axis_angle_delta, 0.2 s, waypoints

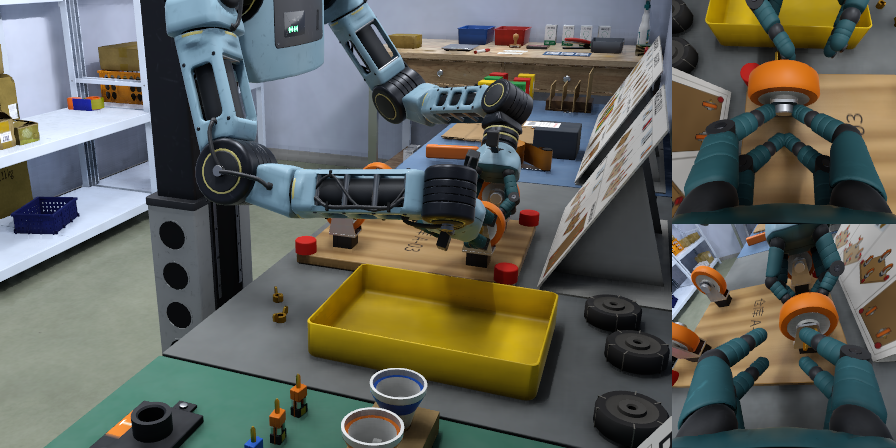R 437 -132 937, -13 86 -49, 98 3 -21, 32, tips 19 -25 131, 19 24 131, -19 25 131, -19 -26 131. L 464 -41 919, 0 -64 -77, -100 -1 1, 14, tips 18 15 130, 19 -15 131, -19 -4 130, -19 5 130. Base. Camera 658 -1171 1316, -35 87 -34, 93 37 -1

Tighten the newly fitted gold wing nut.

right position: 0.0 0.0 0.0; gripper: 4.0; thumb: 0.0 0.0 0.0; index: 0.0 0.7 0.1; middle: 0.0 0.1 0.0; ring: 0.0 -0.1 0.1
left position: -0.1 -0.2 0.0; rotation: 0.01 -0.24 -0.97 0.3; gripper: 0.0; thumb: 0.0 -1.1 -0.5; index: -0.2 2.4 -1.3; middle: 0.0 2.0 -1.2; ring: 0.0 -1.9 -1.2
base: 0.0 0.0 0.0
